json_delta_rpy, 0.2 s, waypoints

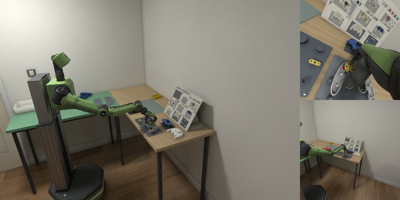R 755 -109 35, 0 -2 -100, 99 13 0, 18, tips 17 23 106, 17 68 108, 6 43 70, -10 41 63. Base. Camera 574 -1637 892, 11 92 -38, 99 -13 -4

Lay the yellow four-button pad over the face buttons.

{"arm": {"position": {"x": -0.1, "y": 1.1, "z": -7.4}, "rotation": {"roll": -0.1, "pitch": 0.0, "yaw": -0.1}, "grip": 0.16, "thumb": {"thumb_x": 0.1, "thumb_y": 0.4, "thumb_z": 0.1}, "index": {"index_x": 0.0, "index_y": -1.6, "index_z": -1.5}, "middle": {"middle_x": 0.0, "middle_y": 0.0, "middle_z": 0.8}, "ring": {"ring_x": 0.0, "ring_y": 0.0, "ring_z": -0.1}}}
